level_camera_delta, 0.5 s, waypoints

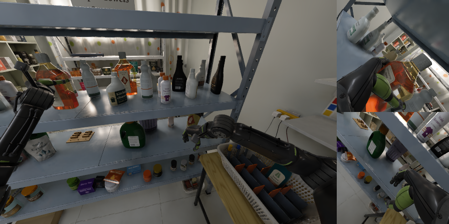R 110 417 404, -4 100 8, -51 -9 85, 47, tips 15 16 124, 24 78 125, 6 78 125, -10 41 65, -22 39 60. L -552 138 540, -5 0 100, 100 0 5, 96, tips 15 18 119, 21 -113 119, 4 -113 122, -12 -112 119, -28 -106 101. Base. Head -7 30. Camera 1435, 0 50 87, 100 0 0

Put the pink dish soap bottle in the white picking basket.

R499500501500500500501t500499500i500500500m500500500l500499499 L499483501500501501500t501462505i499519505m500515503r500507502l500501501 B500500500
